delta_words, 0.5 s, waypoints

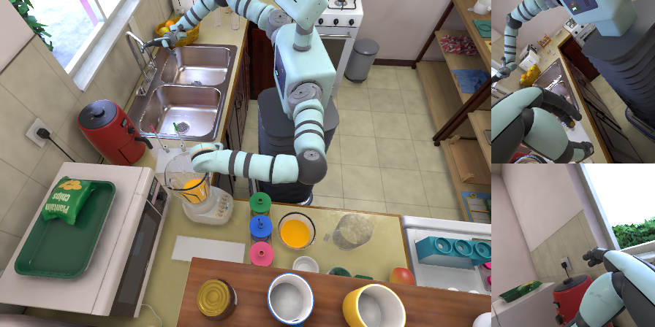R -437 753 1063, 13 19 -97, -92 -34 -19, 81, tips 13 -31 89, 18 110 90, 3 110 91. L -122 786 494, 5 100 2, 1 2 -100, 30, tips 12 -18 104, 20 -60 105, 5 -61 105. Base. Camera 2026, -4 85 52, 100 5 0

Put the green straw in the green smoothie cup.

R away 1 tipaway 0t500501500i500500500m500501501 L left 135 down 22 away 147 tipnear 1 ccw 6 open 1t500500500i500500500m500500500
